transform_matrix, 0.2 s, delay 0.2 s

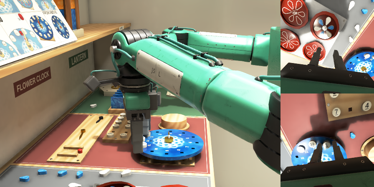R 532 69 60, 0 0 -100, 0 -100 0, 30. L 509 352 137, 0 0 -100, 28 -96 0, 36. Base. Camera 381 1021 435, 17 -95 -26, -99 -16 -3
right matrix: 1.000 0.002 -0.001 0.532 0.002 -1.000 -0.002 0.069 -0.001 0.002 -1.000 0.060; gripper: 0.030
left matrix: 0.961 0.275 -0.003 0.509 0.275 -0.961 0.001 0.352 -0.002 -0.002 -1.000 0.137; gripper: 0.036
base: 0.000 0.000 0.000

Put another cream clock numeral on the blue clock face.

right matrix: 1.000 0.002 -0.001 0.572 0.002 -1.000 -0.002 0.005 -0.001 0.002 -1.000 0.061
left matrix: 0.961 0.275 -0.002 0.508 0.275 -0.961 0.001 0.351 -0.002 -0.002 -1.000 0.137
